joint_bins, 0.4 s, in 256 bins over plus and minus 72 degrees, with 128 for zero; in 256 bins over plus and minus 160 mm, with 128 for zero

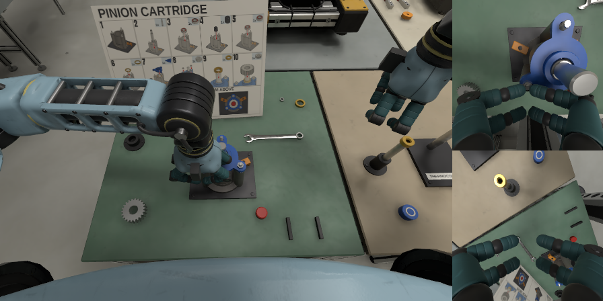R joints 93 78 -76 126 101 -103 -100, 371 -296 216, 1 1 -100, -86 51 0, 22, tips 19 -19 109, 19 19 109, -19 19 109, -19 -19 109. L joints 80 30 -87 128 -98 94 5, 309 42 103, 0 0 -100, -4 -100 0, 4, tips 19 10 109, 19 -10 109, -19 -9 109, -19 9 109. Torso joints 660. Base. Camera 119 -3 543, 49 -1 -87, -3 -100 0

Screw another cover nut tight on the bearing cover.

128 128 128 128 128 128 128 48 128 128 128 128 128 128 128 128 128 128 128 128 129 131 127 129 129 127 94 0 128 123 124 128 135 122 128 135 122 128 121 122 128 128 128 128
